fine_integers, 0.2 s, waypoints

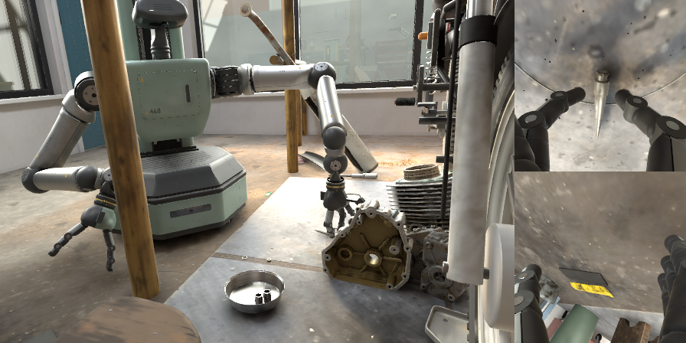R 379 -330 89, 33 -49 -81, 8 87 -49, 126, tips 0 -75 145, 23 74 147, 0 74 147, -23 74 147. L 476 433 29, 0 1 -100, 43 -90 -1, 31, tips 0 25 145, 23 -103 129, 0 -24 147, -23 -103 129. Camera 1386 -222 548, -89 37 -26, 40 91 -6
37855,-33007,8875,-92,26986,-7325,12610,0,-7534,14507,2303,7365,14673,0,7365,14673,-2303,7365,14673,47577,43337,2853,-30582,-6934,-25,3142,0,2530,14531,2303,-10287,12898,0,-2383,14659,-2303,-10287,12898

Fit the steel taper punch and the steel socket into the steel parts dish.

37861,-33006,8841,-91,26987,-7316,12610,0,-7529,14510,2303,7361,14675,0,7361,14675,-2303,7361,14675,47451,43217,2249,-30592,-6934,-29,3181,0,2522,14539,2303,-10330,12883,0,-2443,14691,-2303,-10330,12884
